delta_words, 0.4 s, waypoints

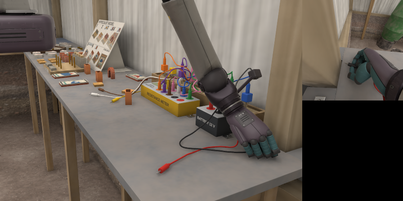R 303 356 667, 49 87 11, 22 0 -98, 2, tips 18 34 106, 19 59 108, 6 44 75, -10 41 66, -21 39 60. Base. Camera 352, 0 31 95, 100 -1 0

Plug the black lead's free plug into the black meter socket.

R left 1 down 3 tipaway 0 close 2t501516490i503484490m500500497r500500497l501500497 B500500500
